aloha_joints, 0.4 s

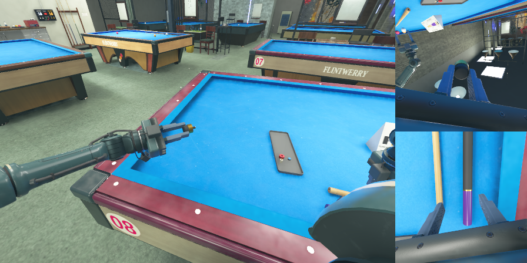R joints 40 123 -78 109 91 -57 -68, 153 -635 128, -13 -21 -97, -86 51 0, 66. L joints 81 10 -103 66 21 37 37, 529 -171 242, 1 -100 0, 91 0 41, 26. Torso joints 371. Base. Head -24 36. Camera 109 -35 554, 74 -33 -59, -41 -91 0
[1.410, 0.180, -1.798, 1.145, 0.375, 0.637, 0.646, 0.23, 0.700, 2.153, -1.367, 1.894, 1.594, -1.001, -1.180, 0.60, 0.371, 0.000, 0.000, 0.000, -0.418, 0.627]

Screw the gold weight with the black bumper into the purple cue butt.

[1.499, 0.151, -1.961, 1.142, 0.625, 0.686, 1.402, 0.00, 0.609, 2.118, -1.513, 1.750, 1.424, -0.921, -1.025, 0.60, 0.372, 0.000, 0.000, 0.000, -0.416, 0.627]
